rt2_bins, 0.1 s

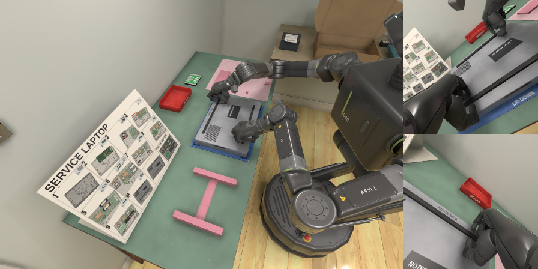R 550 -313 28, 5 -1 -100, 92 -38 5, 10, tips 17 29 106, 17 65 108, 6 43 74, -10 40 66, -21 39 59. L 465 -64 29, 5 -2 -100, -92 38 -5, 11, tips 18 -28 106, 17 -65 108, 6 -43 74, -10 -40 66, -22 -39 60. Base. Camera 637 473 697, 0 -66 -76, -100 3 -3

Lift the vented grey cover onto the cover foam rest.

0 128 128 128 128 128 128 243 128 130 128 129 126 128 128 128 128 128 128 128 128 128 128 128 128 128 128 128 128 242 128 126 128 129 130 128 128 128 128 128 128 128 128 128 128 128 128 128
